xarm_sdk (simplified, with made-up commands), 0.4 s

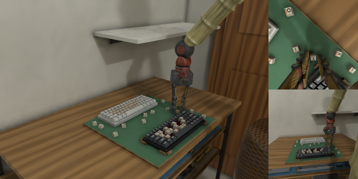R 468 148 38, 0 0 -100, -58 -81 0, 22. Camera -173 912 512, 73 -57 -37, -61 -79 2
arm.set_servo_cartesian([467.5, 148.3, 37.7, -179.9, 0.2, -35.7])
arm.set_gripper_position(142)

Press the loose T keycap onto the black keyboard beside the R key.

arm.set_servo_cartesian([467.5, 148.0, 37.9, -180.0, 0.3, -35.7])
arm.set_gripper_position(71)
